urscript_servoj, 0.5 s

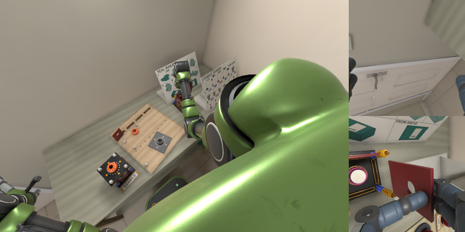R joints 29 25 89 3 -110 61, 563 -561 221, 9 -64 -76, -3 -77 64, 0, tips 0 15 130, 12 27 148, -12 27 147. L joints 25 0 130 0 -109 -1, 524 426 301, 80 37 -47, -43 -20 -88, 126, tips 0 75 145, 12 -74 147, -12 -74 147. Torso joints 689. Base. Head -40 57. Camera 87 -45 901, 42 -34 -84, -64 -77 0
servoj([0.4999, 0.4437, 1.5596, 0.0475, -1.9189, 1.0559]) # right
rq_move(255) # right
set_thumb([0.000, 0.015, 0.130]) # right
set_index([0.012, 0.027, 0.148]) # right
set_middle([-0.012, 0.027, 0.147]) # right
servoj([0.4413, 0.0025, 2.2748, 0.0064, -1.8954, -0.0092]) # left
rq_move(0) # left
set_thumb([0.000, 0.075, 0.145]) # left
set_index([0.012, -0.074, 0.147]) # left
set_middle([-0.012, -0.074, 0.147]) # left
set_torso([0.689])
set_base([0.000, 0.000, 0.0000])
set_head([-0.6896, 0.9997])

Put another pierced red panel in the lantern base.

servoj([0.5263, 0.5066, 1.2313, 0.0589, -1.7509, 1.0758]) # right
set_thumb([0.000, 0.017, 0.128]) # right
set_index([0.012, 0.022, 0.147]) # right
set_middle([-0.012, 0.023, 0.147]) # right
set_head([-0.6870, 0.9973])
